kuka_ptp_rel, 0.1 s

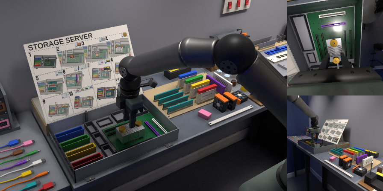R joints -52 45 -28 83 24 58 110, 538 334 85, 0 0 -100, -100 4 0, 35. Torso joints 533. Camera -227 790 825, 68 -46 -57, -53 -85 4

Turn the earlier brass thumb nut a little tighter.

PTP_REL {A1 0.96, A2 -0.67, A3 1.20, A4 0.82, A5 -1.11, A6 -0.68, A7 -5.08}
